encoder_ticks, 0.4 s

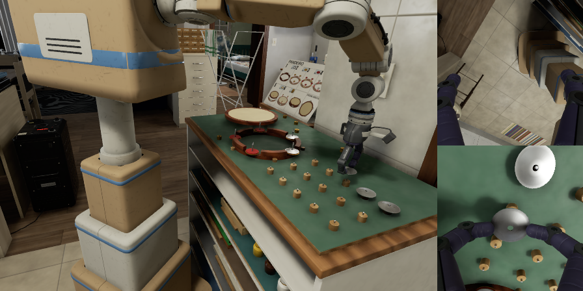R joints 78 86 -109 74 -60 7 -82, 227 -649 935, 0 0 -100, -95 30 0, 37, tips 0 -27 130, 0 26 130. L joints -10 147 23 125 -53 44 -111, 293 339 1244, 0 0 -100, 0 -100 0, 126, tips 0 75 146, 0 -74 147. Torso joints 642. Base. Camera -533 -633 1290, 81 43 -40, 47 -88 3
2939,3032,808,2895,1370,2130,1110,37,0,-27,130,0,26,130,1936,3715,2309,3475,1450,2553,781,126,0,75,146,0,-74,147,642,0,0,2048

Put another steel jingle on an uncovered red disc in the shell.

2987,2969,854,3029,1280,2049,1259,22,0,-24,129,0,22,128,1934,3716,2309,3473,1450,2553,780,126,0,75,146,0,-74,147,642,0,0,2048
